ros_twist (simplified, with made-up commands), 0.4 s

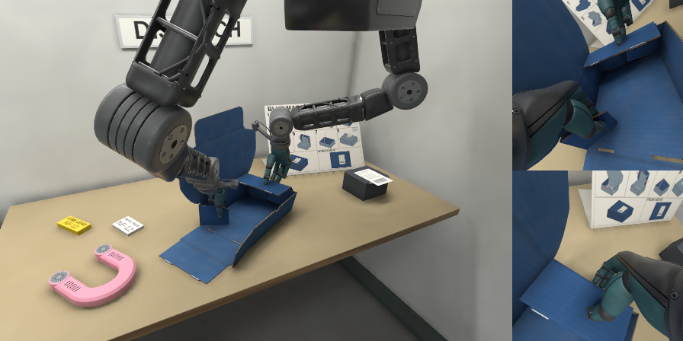R 269 -120 90, 8 45 -89, 9 -89 -44, 43, tips 14 17 124, 24 75 125, 7 75 125, -10 40 66. L 316 78 50, 1 0 -100, -53 85 -1, 0, tips 17 -41 124, 17 -52 125, 6 -45 63, -10 -43 56. Base. Camera -262 647 577, 55 -72 -43, -79 -61 0

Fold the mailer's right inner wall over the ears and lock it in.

right_twist: {linear: {x: -0.003, y: -0.001, z: -0.019}, angular: {x: -0.47, y: -0.02, z: -0.05}}
right_gripper: {position: 0.039}
right_thumb: {thumb_x: 0.002, thumb_y: 0.003, thumb_z: 0.000}
right_index: {index_x: 0.000, index_y: 0.000, index_z: 0.000}
right_middle: {middle_x: 0.000, middle_y: 0.000, middle_z: 0.000}
right_ring: {ring_x: 0.000, ring_y: 0.000, ring_z: 0.000}
left_twist: {linear: {x: 0.000, y: 0.000, z: 0.000}, angular: {x: 0.00, y: 0.00, z: 0.00}}
left_gripper: {position: 0.000}
left_thumb: {thumb_x: 0.000, thumb_y: 0.000, thumb_z: 0.000}
left_index: {index_x: 0.000, index_y: 0.000, index_z: 0.000}
left_middle: {middle_x: 0.000, middle_y: 0.000, middle_z: 0.000}
left_ring: {ring_x: 0.000, ring_y: 0.000, ring_z: 0.000}
cmd_vel: {linear: {x: 0.000, y: 0.000}, angular: {z: 0.000}}
